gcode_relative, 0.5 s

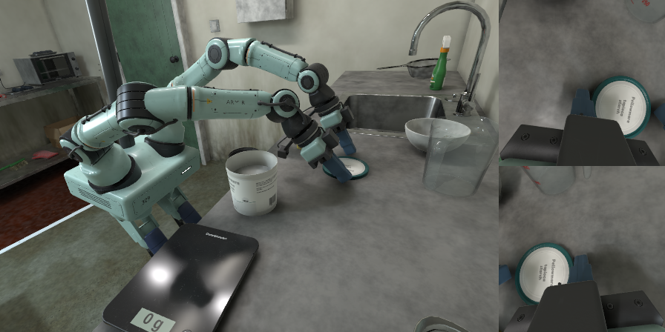R 630 -4 933, 64 13 -76, 14 -99 -5, 0. L 617 146 932, 49 1 -87, 8 -100 4, 0. Camera 713 -594 1284, -44 76 -48, 89 46 -9

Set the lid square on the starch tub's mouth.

T1 G91 G1 X-1.5 Y5.5 Z9.2 A0.0 B0.0 C0.0 S0.3
T2 G91 G1 X-0.1 Y-7.7 Z9.4 A0.0 B0.0 C0.0 S0.3
